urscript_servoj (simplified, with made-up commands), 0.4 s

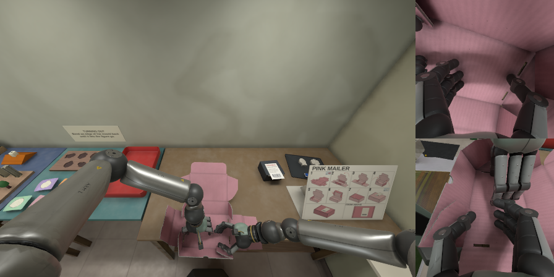R joints 34 56 -94 106 -13 8 106, 312 -60 35, 4 82 -57, 99 6 15, 33, tips 0 -26 145, 23 25 147, 0 25 147, -23 25 146. L joints 72 15 -120 104 -60 -25 98, 347 47 20, 2 -1 -100, -18 98 -1, 82, tips 0 51 145, 23 -54 146, 0 -48 146, -23 -48 147. Torso joints 867. Base. Head 0 41. Camera 136 -2 801, 75 0 -66, 0 -100 0
right: servoj([0.5980, 0.9689, -1.6342, 1.8495, -0.2332, 0.1381, 1.8552])
right: rq_move(189)
right: set_thumb([0.000, -0.026, 0.145])
right: set_index([0.023, 0.025, 0.147])
right: set_middle([0.000, 0.025, 0.147])
right: set_ring([-0.023, 0.025, 0.146])
left: servoj([1.2649, 0.2540, -2.0903, 1.8169, -1.0411, -0.4444, 1.7082])
left: rq_move(90)
left: set_thumb([0.000, 0.051, 0.145])
left: set_index([0.023, -0.054, 0.146])
left: set_middle([0.000, -0.048, 0.146])
left: set_ring([-0.023, -0.048, 0.147])
set_torso([0.867])
set_base([0.000, 0.000, 0.0000])
set_head([-0.0001, 0.7220])

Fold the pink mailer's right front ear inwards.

right: servoj([0.4908, 1.0648, -1.6174, 1.9398, -0.0074, 0.0188, 1.9504])
right: rq_move(187)
right: set_thumb([0.000, -0.027, 0.145])
right: set_index([0.023, 0.024, 0.147])
right: set_middle([0.000, 0.024, 0.147])
right: set_ring([-0.023, 0.025, 0.147])
left: servoj([1.2476, 0.2539, -2.1037, 1.7954, -1.0175, -0.4538, 1.6856])
left: rq_move(95)
left: set_thumb([0.000, 0.048, 0.145])
left: set_index([0.023, -0.052, 0.147])
left: set_middle([0.000, -0.048, 0.147])
set_torso([0.865])
set_base([0.000, 0.000, 0.0003])
set_head([-0.0002, 0.7238])
